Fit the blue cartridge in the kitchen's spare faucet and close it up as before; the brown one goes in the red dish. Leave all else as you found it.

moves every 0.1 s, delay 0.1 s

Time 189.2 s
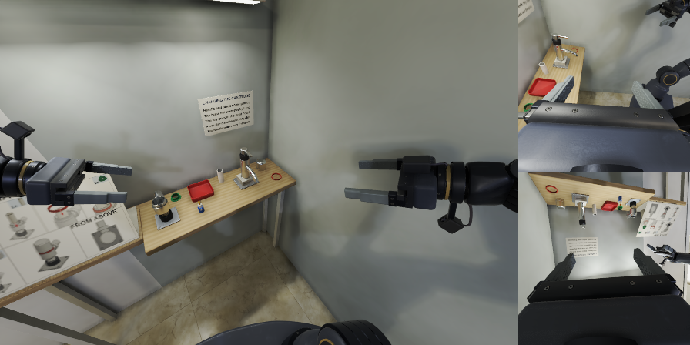C537 R553561327428540557439502421110e575549219 L425564326582542538547488413110e417537237

hold
R500497499 L500497499
R500490499e500491500 L500490499e500491500
R500481500e500482500 L500481500e500482500
R500475500e500477501 L500475500e500477500
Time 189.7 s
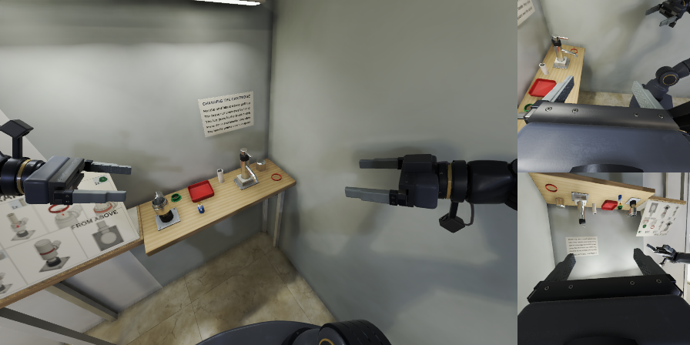C538 R553561328428540556439502421110e575552220 L425564327582542538547488413110e417540238

R500474500e500478501 L500474500e500478500
R500476499e500478500 L500475499e500478500
R500481499e500479499 L500481499e500478500
R500488499e500482499 L500489500e500481500
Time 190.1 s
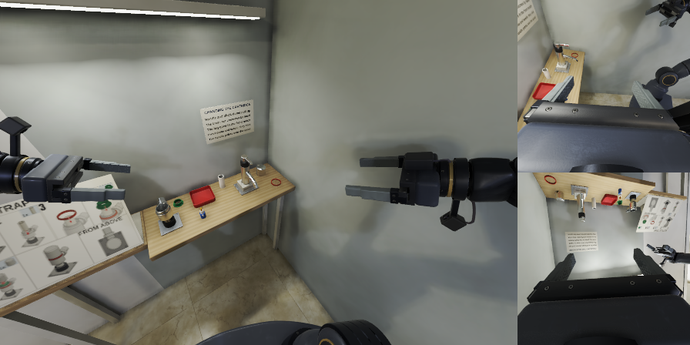C538 R555557321428540556439502421110e577548214 L427560320582543538547488413110e419536231

hold
hold
hold
hold
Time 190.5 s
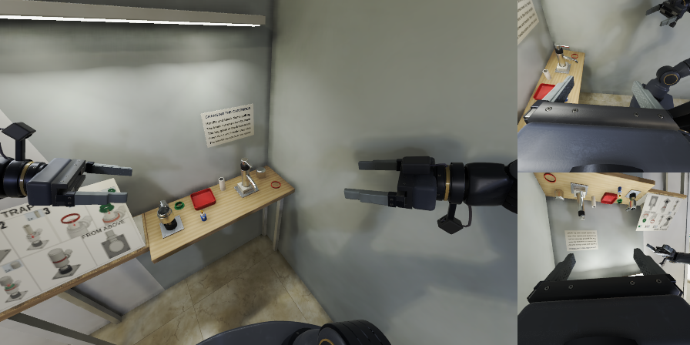C538 R559565324427540556440501420110e582552216 L431567322582543539548488413110e424540233

L501499499
B503501504
B510502516
R500500501 B521505534
B531508550
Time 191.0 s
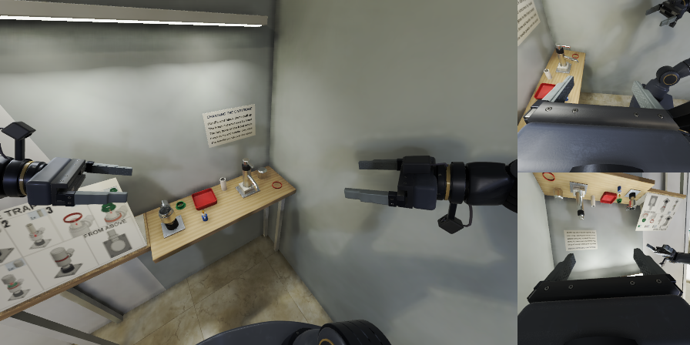C538 R558564325427540555440502420110e582553218 L430567322581543540549488413110e423540233

B539511562
B541512567
L499499499 B543513569
B539511563
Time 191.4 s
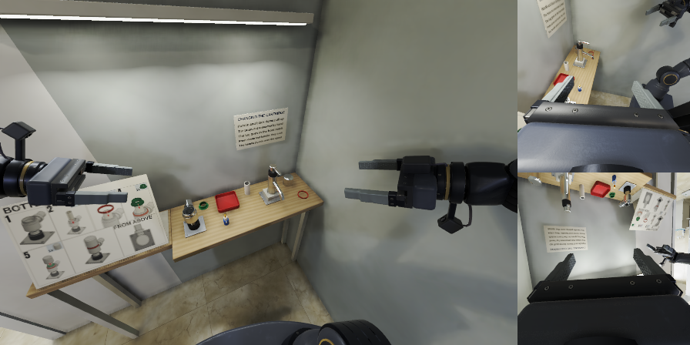C538 R551565329426540554442502419110e576553223 L423568325581543541550488414110e417541235

B533509554
B523506539
B513504521
hold
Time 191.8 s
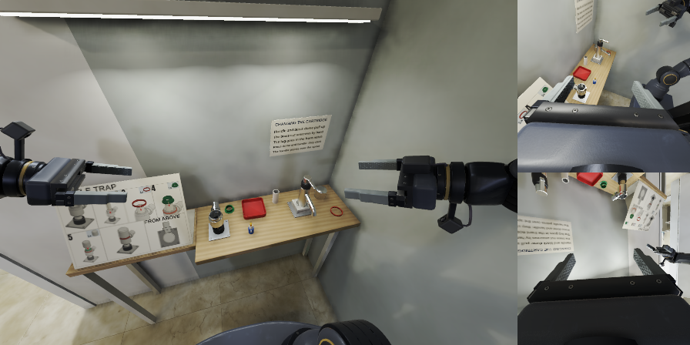C539 R554564329426540555441501419110e579552221 L426566325581542540549487414110e420540235

hold
hold
hold
hold
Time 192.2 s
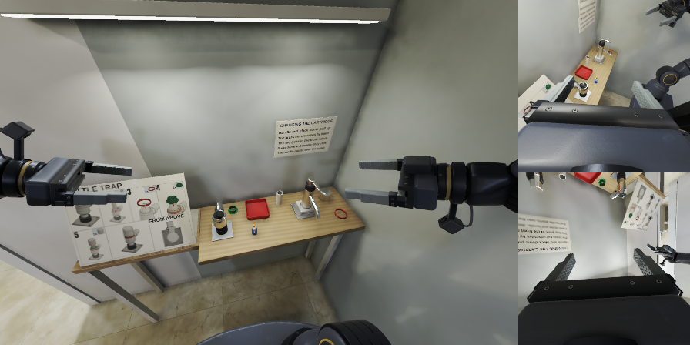C538 R555563326427540556440502420110e578551219 L426566324582542539548488413110e420539235

hold
hold
R500504505503495495460
R499510511506490489460
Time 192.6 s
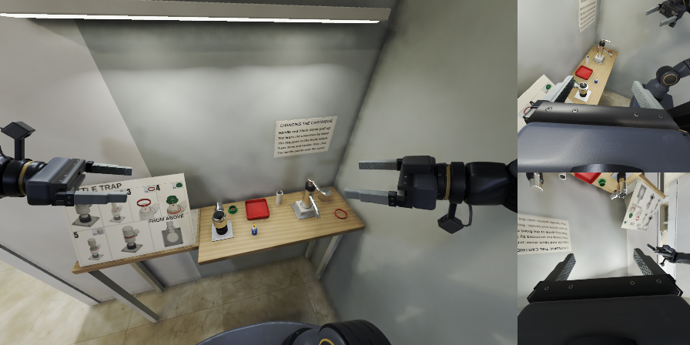C538 R555563327427540555440502420110e578551219 L426566324582543539548488413110e419539235

R499516518508484483460
R500519522510481479500
R500521525512479477500
R500522525513478476460
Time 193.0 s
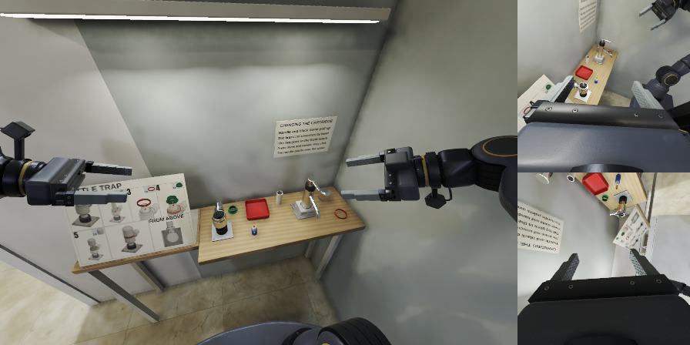C538 R554570335427552544465526410089e581547231 L426566324582543539548488413110e419539235

R500523526513477475500
R501522526513478475500
R501522527513477475500
R502522526512478476500
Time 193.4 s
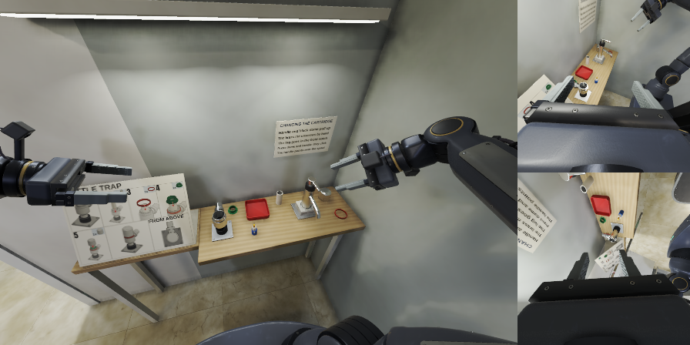C538 R554580346436570532509548413056e581542248 L426566324582543539548488413110e419539235

R502522526512478476500
R503521526513478476500
R503520527513478476500
R503520528513477475500
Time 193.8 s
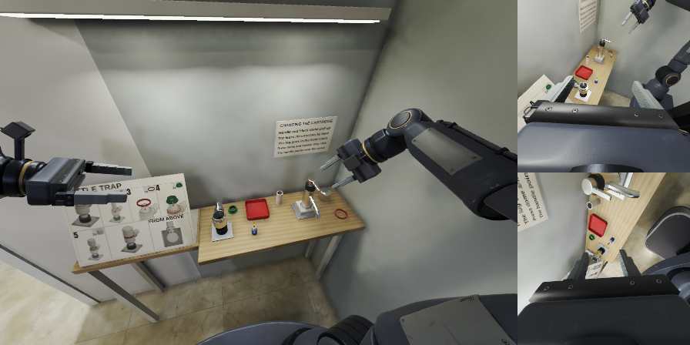C538 R555589357454584528552551432056e576540261 L426566324582543539548488413110e420539234

R503520528513477475500
R503520528513478475500
R503520528513478476500
R503519529513477476500
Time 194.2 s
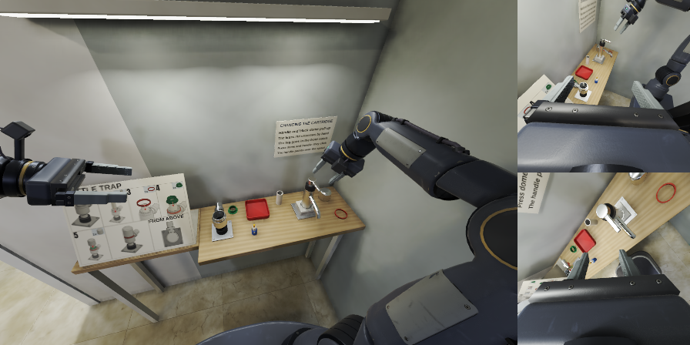C538 R556598369476591532586536463056e572539271 L426566324582543539548488413110e420539234

R503518529513478476500
R502515526512480478500
R502512520509484482500
R501508514507489488500
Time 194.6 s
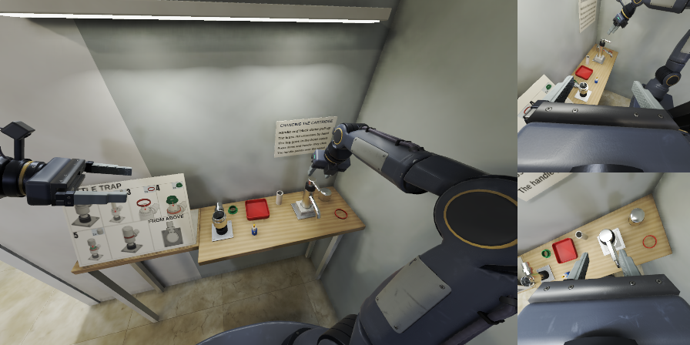C538 R557606381494590544600508497056e569539278 L426566324582543539548488413110e420539234

R501504508504494494500
hold
hold
hold
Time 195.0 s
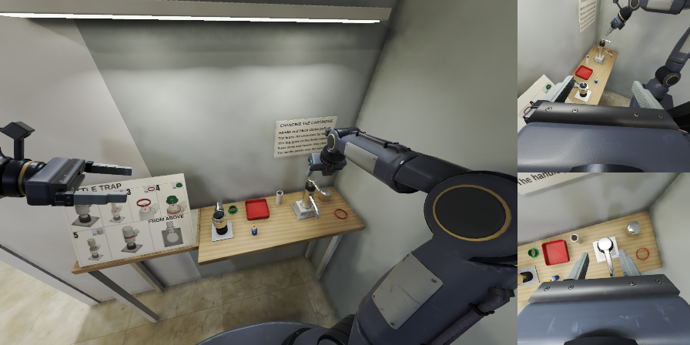C538 R557607384498588547600500505056e567539280 L426566324582543539548488413110e420539234

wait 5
R501498498
hold
R500499498
hold
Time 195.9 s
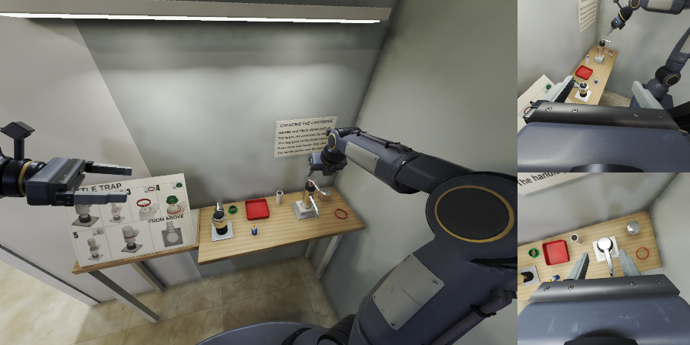C538 R558607384497588547600500504056e567539280 L426566324582543539548488413110e420539234

hold
R501508503
R501517508
R501526513501500499500
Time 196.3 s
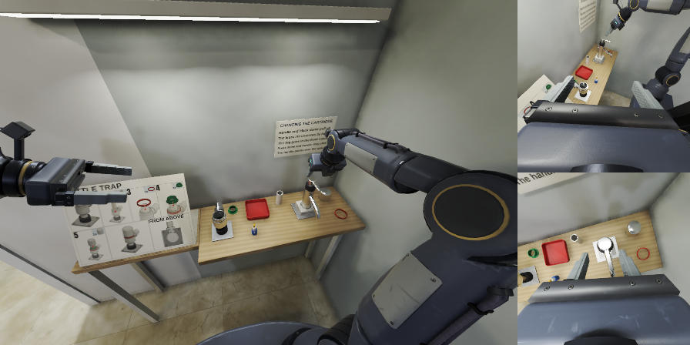C538 R557608385497588547600500505056e567540281 L426566324582542539548488413110e420539234

R501528515
R501525512
R501518509
R500512506
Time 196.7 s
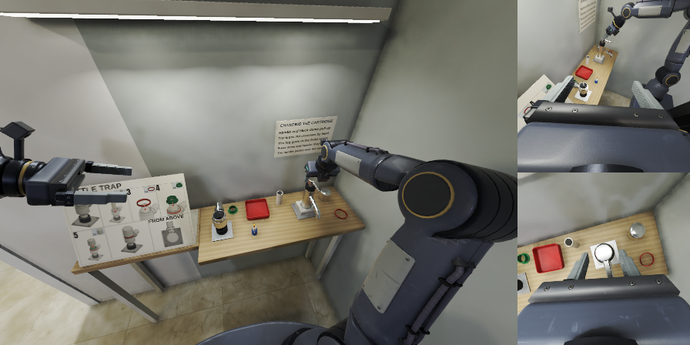C538 R558620391498588548600500504056e564541288 L426566324582543539548488413110e420539234

R500510505
hold
hold
R500499499
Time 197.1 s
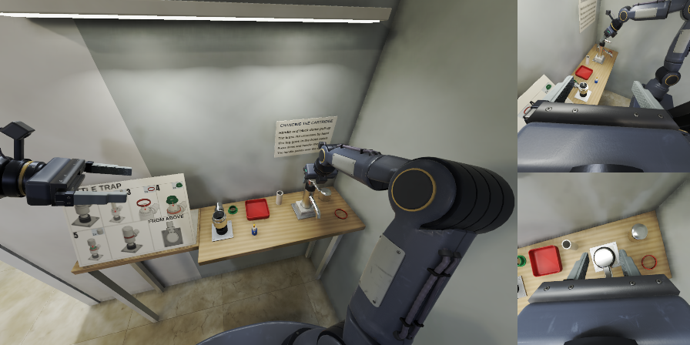C538 R558624393498588548600500505056e563543292 L426566324582543539548488413110e420539234

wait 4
R501499499500500500460
R501499499500500500460
R500499499500500500460
hold
hold
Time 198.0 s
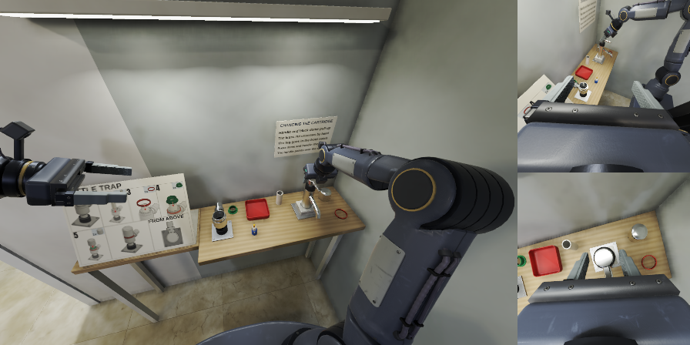C538 R558624393498588548600500505050e563543292 L426566324582543539548488413110e420539234

R501500499500500500460
R500500499500500500467
hold
R500497499
R500493499
R500488499
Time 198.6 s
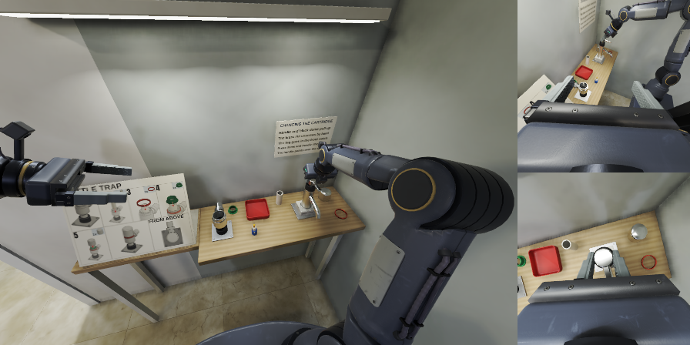C538 R558624393498588548600499504033e563543292 L426566324582543539548488413110e420539234

R500484498
R500486499
R500486499
R500489499
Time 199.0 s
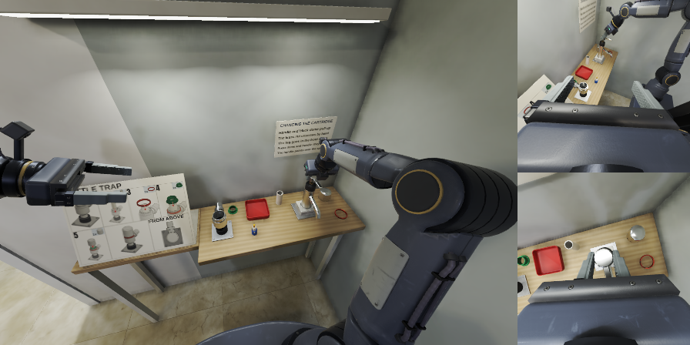C538 R558619393498588548600499504033e564542290 L426566324582543539548488413110e420539234

hold
hold
hold
R492500494500504500500
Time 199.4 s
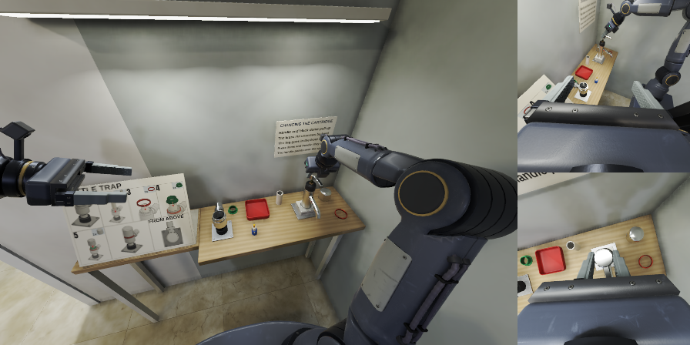C538 R558616393498588548600499504033e564542290 L426566324582543539548488413110e420539234

R482501488500508500500
R473508482500513500500
R470518479500516500500
R472531480500518500500
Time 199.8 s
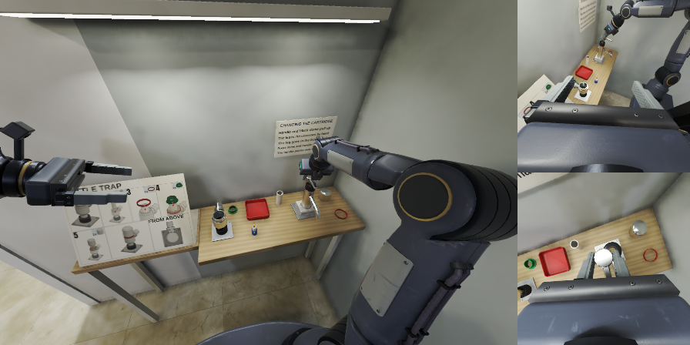C538 R551618389503588548600500494033e561540287 L426566324582543539548488413110e420539234

R475541482500519500500e463500510
R480548485500519500500
R484550488500517500500
R487550489500516500500
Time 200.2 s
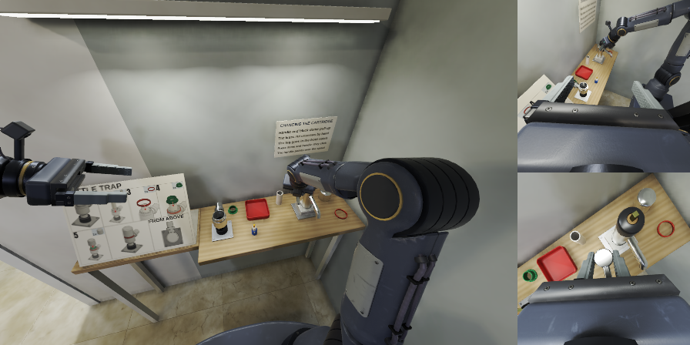C538 R540634382516588545595499468033e547540291 L426566324582543539548488413110e420539234

R488551489500516501500
R489550490501514501500
R492549492500512500500
R495538495500507500500
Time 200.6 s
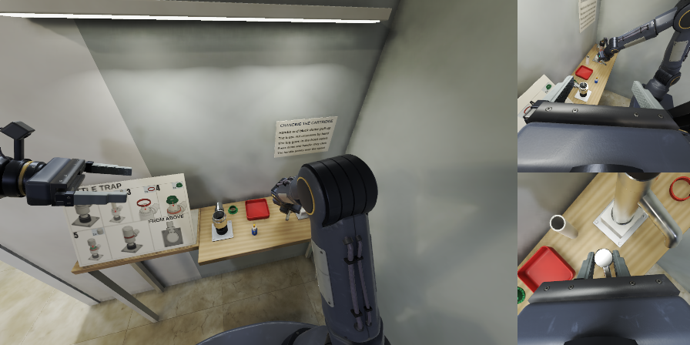C538 R535655377525588541585499448033e527547300 L426566324582543539548488413110e420539234

R499527498
R501517499
R501511499
hold
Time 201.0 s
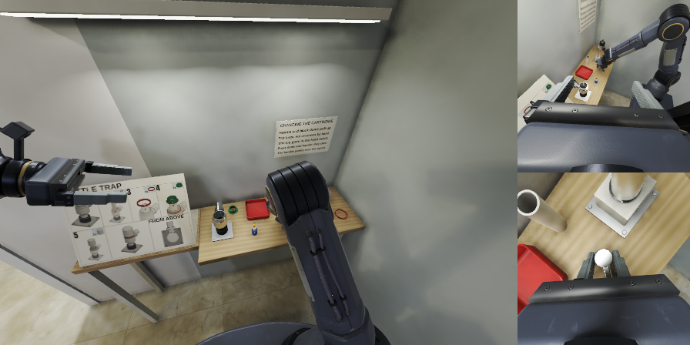C538 R534668376528588539582499443033e517555306 L426566324582542539548488413110e420539234

hold
hold
R501499499
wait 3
R501500500500500500533
hold
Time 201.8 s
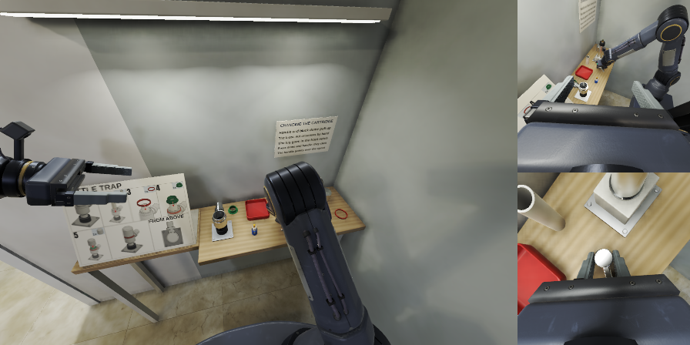C538 R534669376528588539582499443033e517555306 L426566324582542539548488413110e420539234

hold
hold
R500499499
hold
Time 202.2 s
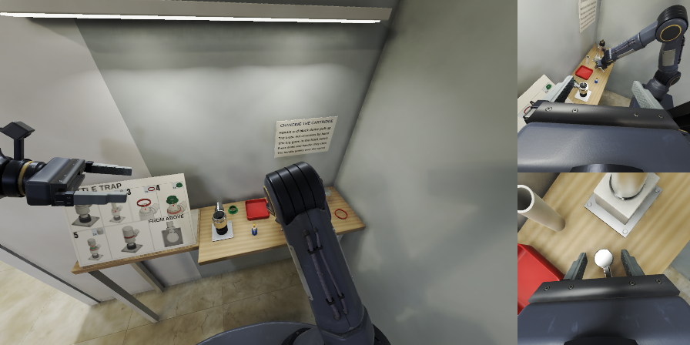C538 R534669377528588539582499443066e517555306 L426566324582542539548488413110e420539234

R500495499
R501485499
R502472500500499500500
R504459502500495500500
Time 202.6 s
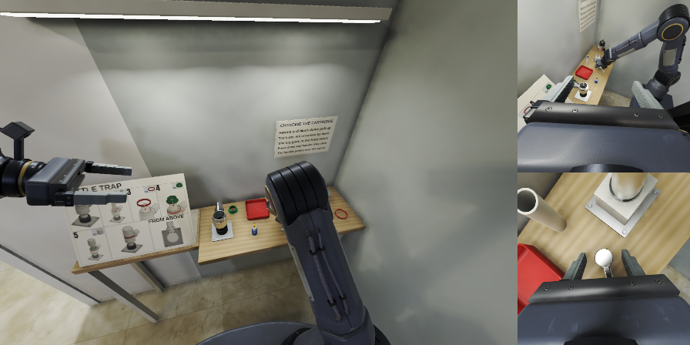C538 R534668376528588539582499443066e518554305 L426566324582542539548488413110e420539234

R508451505500491500500
R512447508500487500500
R515447509500485500500
R515446510500483500500
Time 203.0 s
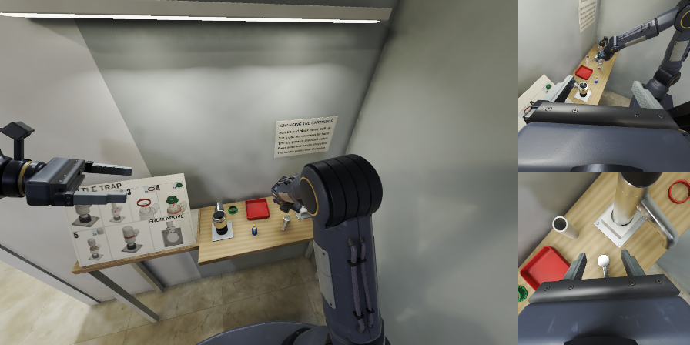C538 R537648379523588542588499453066e533544296 L426566324582542539548488413110e420539234

R516447511500483500500
R518449512500482501500
R522452514500481501500
R529462518500481500500
